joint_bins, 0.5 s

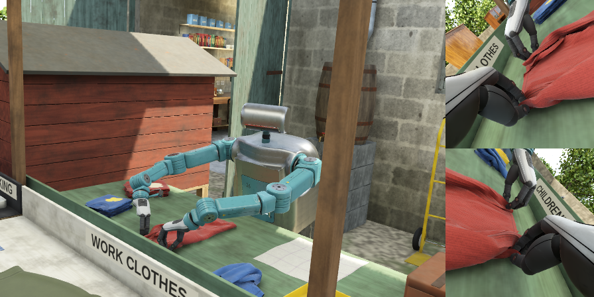R joints 93 17 -79 46 107 -48 -43, 724 -72 14, 10 16 -98, 52 84 19, 0, tips 17 43 121, 21 58 124, 4 56 123. L joints 95 19 -84 46 113 -47 -45, 726 88 15, 10 -16 -98, -52 83 -19, 0, tips 17 -43 121, 21 -57 124, 4 -54 123. Torso joints 166. Base. Camera 1670 1305 718, -68 -70 -20, -72 69 6

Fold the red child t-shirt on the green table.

130 130 120 129 139 133 124 0 128 130 128 128 126 127 127 127 128 126 130 130 130 129 131 126 0 128 125 127 128 130 127 128 131 127 128 128 128 128
